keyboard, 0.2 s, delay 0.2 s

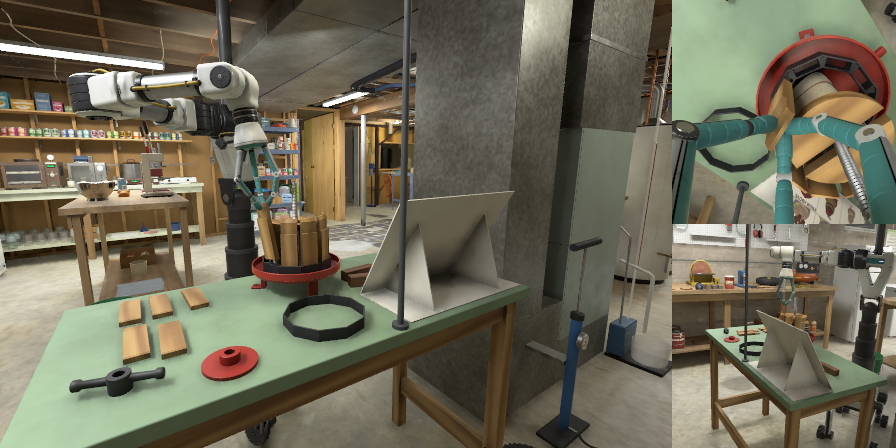R -186 99 837, 16 99 -1, 66 -9 75, 3, tips 0 -13 198, 5 3 197, -4 3 198. Base. Camera 342, 0 18 98, 100 1 0

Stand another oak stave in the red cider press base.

> z10 index 1 -1 0 middle -1 0 0
